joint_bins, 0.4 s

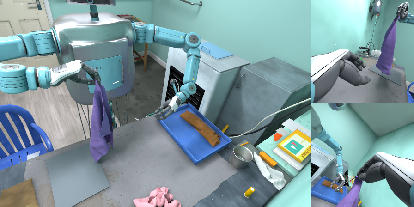R joints 111 69 -102 114 -7 41 107, 402 -128 458, 3 71 -71, 15 70 70, 0, tips 11 45 123, 20 50 125, 4 55 127. L joints 91 60 -125 99 19 33 103, 425 152 206, -28 -78 -57, -84 49 -25, 30, tips 15 -25 125, 21 -69 125, 4 -70 125. Torso joints 378. Base. Camera 945 -253 814, -62 46 -64, 53 84 9

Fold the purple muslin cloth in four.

139 65 133 62 127 176 146 0 128 128 128 128 128 128 128 128 128 115 111 127 97 145 147 154 80 128 128 128 128 128 128 128 128 128 128 128 128 128
